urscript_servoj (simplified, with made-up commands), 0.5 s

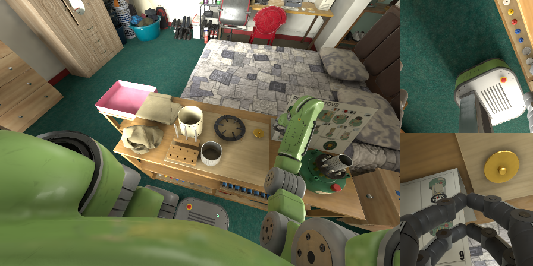R joints 11 8 47 60 139 119 54, 625 -308 167, 32 -8 -94, 26 97 0, 0, tips 19 -5 146, 18 7 146, -18 6 147, -18 -6 146. L joints 90 -22 42 89 54 -139 114, 83 527 50, 0 0 -100, 87 -50 0, 126, tips 18 74 147, 18 -74 147, -18 -74 147, -18 74 147. Torso joints 752. Base. Camera 98 18 785, 51 14 -85, 26 -97 0
right: servoj([0.1913, 0.1438, 0.8206, 1.0535, 2.4176, 2.0759, 0.9343])
right: rq_move(255)
right: set_thumb([0.019, -0.005, 0.146])
right: set_index([0.018, 0.007, 0.146])
right: set_middle([-0.018, 0.006, 0.147])
right: set_ring([-0.018, -0.006, 0.146])
left: servoj([1.5669, -0.3860, 0.7369, 1.5471, 0.9364, -2.4317, 1.9892])
left: rq_move(0)
left: set_thumb([0.018, 0.074, 0.147])
left: set_index([0.018, -0.074, 0.147])
left: set_middle([-0.018, -0.074, 0.147])
left: set_ring([-0.018, 0.074, 0.147])
set_torso([0.752])
set_base([0.000, 0.000, 0.0000])

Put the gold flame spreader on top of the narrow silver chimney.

right: servoj([0.0825, 0.5694, 0.5072, 0.6857, 2.4718, 1.9696, 1.1041])
right: rq_move(167)
right: set_thumb([0.019, -0.030, 0.147])
right: set_index([0.018, 0.030, 0.147])
right: set_middle([-0.018, 0.030, 0.147])
right: set_ring([-0.018, -0.030, 0.147])
left: servoj([1.5686, -0.3868, 0.7376, 1.5479, 0.9376, -2.4325, 1.9881])
set_base([0.000, 0.000, -0.0001])
